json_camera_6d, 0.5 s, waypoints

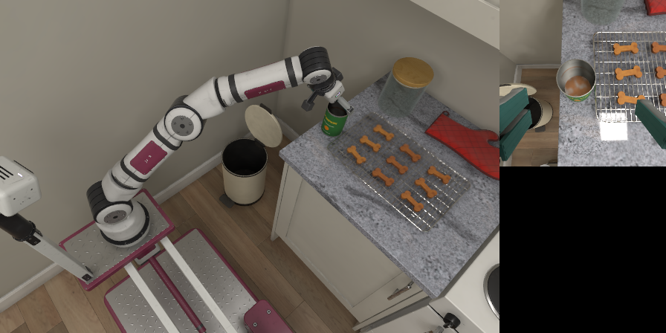R 254 -197 1038, 41 16 90, 64 65 -41, 116. Camera 1872, 2 -53 -85
{"arm": {"position": [0.254, -0.197, 1.038], "rotation": [0.653, -0.739, -0.163, 0.636, 0.653, -0.411], "gripper": 0.116}}

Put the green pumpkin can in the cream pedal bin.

{"arm": {"position": [0.296, -0.191, 1.143], "rotation": [0.652, -0.741, -0.162, 0.637, 0.651, -0.412], "gripper": 0.102}}
